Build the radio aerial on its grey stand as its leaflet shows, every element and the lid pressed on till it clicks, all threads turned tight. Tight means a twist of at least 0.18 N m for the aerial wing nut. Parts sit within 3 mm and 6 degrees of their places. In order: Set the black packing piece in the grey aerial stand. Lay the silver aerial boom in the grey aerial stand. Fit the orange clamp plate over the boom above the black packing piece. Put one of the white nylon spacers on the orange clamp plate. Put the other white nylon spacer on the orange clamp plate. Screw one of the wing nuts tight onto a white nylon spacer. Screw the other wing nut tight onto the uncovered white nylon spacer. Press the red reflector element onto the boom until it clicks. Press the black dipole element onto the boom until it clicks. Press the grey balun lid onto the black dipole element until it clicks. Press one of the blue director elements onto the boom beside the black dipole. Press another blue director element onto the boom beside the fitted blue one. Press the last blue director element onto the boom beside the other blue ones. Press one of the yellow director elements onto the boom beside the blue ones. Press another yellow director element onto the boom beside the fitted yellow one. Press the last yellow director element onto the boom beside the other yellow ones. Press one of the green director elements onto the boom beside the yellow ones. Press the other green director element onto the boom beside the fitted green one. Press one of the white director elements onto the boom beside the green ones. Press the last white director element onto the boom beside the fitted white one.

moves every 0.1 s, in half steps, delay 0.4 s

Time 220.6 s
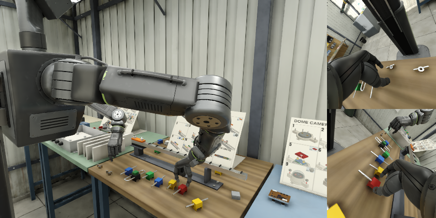C510 R519603422500600500425500566020t513517605i513562605m506536562r492534555l482533550e524515351 L439598463501600500515500599020t513483604i513438605m505463562r492466556l482467550e382522506

L495526495
hold
hold
hold
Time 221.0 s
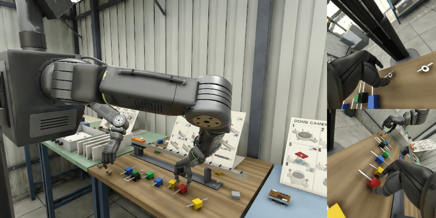C510 R519603422500600500425500566020t513517605i513562605m506536562r492534555l482533550e524515351 L437604457500600500536500593020t513483604i513438605m505463562r492466556l482467550e388525504

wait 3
L498512500500502500500t500495500i500504500
L500526498500504500500
L500534498
L498530498t500496500i500503500
